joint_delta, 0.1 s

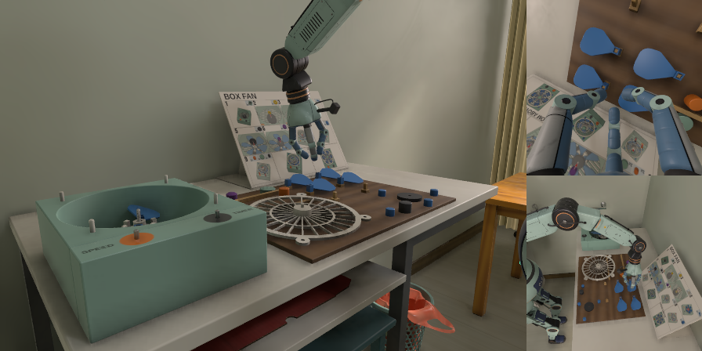R joints 4 56 62 -20 60 -73, 625 -120 97, -6 -30 -95, 17 94 -30, 27, tips 0 -21 146, 18 11 147, -19 11 146. Torso joints 305. Base. Camera -43 606 255, 75 -62 -22, -64 -77 -2

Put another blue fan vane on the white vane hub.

R522527472466480419499t500500500i500500500m501500500 B500500500
